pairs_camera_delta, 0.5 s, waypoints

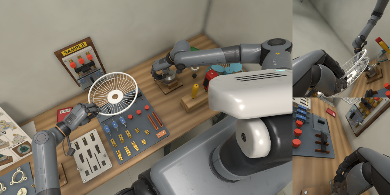R 77 -115 1009, 10 49 87, -98 -8 16, 16, tips 18 31 123, 25 64 125, 6 63 124, -13 40 61. L -215 63 793, 50 -12 86, -40 84 35, 0, tips 17 -42 123, 24 -54 124, 6 -51 124, -14 -43 57. Base. Camera 928, -9 -49 -87

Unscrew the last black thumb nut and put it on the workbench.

R: position x=+0 y=-1 z=-2 rotation rx=-1.9 ry=-9.0 rz=-15.7 grip=-15 thumb thumb_x=+1 thumb_y=+14 thumb_z=-4 index index_x=-1 index_y=-9 index_z=-3 middle middle_x=+0 middle_y=-5 middle_z=-2 ring ring_x=+0 ring_y=+1 ring_z=-4 | L: position x=+0 y=+0 z=-1 rotation rx=-0.4 ry=+0.2 rz=+0.3 grip=+1 thumb thumb_x=+9 thumb_y=-46 thumb_z=-32 index index_x=-3 index_y=+32 index_z=-22 middle middle_x=+0 middle_y=+27 middle_z=-21 ring ring_x=+0 ring_y=+0 ring_z=+0 | base forward=+0 left=+0 turn_left=-0.1
